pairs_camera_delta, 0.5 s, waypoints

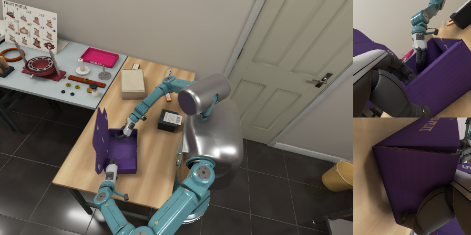R -358 108 1186, -84 36 40, 4 79 -61, 4, tips 15 29 122, 20 47 123, 5 49 123. L -321 272 1015, -19 14 97, 1 99 -14, 52, tips 15 -12 124, 21 -79 126, 4 -79 125. Base. Camera 1070, 16 -61 -77

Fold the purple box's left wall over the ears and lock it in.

R: position x=-3 y=+5 z=+10 rotation rx=-0.1 ry=-1.3 rz=+1.1 grip=-4 thumb thumb_x=+3 thumb_y=+26 thumb_z=-10 index index_x=-1 index_y=-17 index_z=-10 middle middle_x=-1 middle_y=-7 middle_z=-4 | L: position x=-4 y=-15 z=+22 rotation rx=-14.8 ry=-6.1 rz=+0.1 grip=+1 thumb thumb_x=+0 thumb_y=+0 thumb_z=+0 index index_x=+0 index_y=-1 index_z=-1 middle middle_x=+0 middle_y=+0 middle_z=+0 | base forward=+0 left=+0 turn_left=+0.0
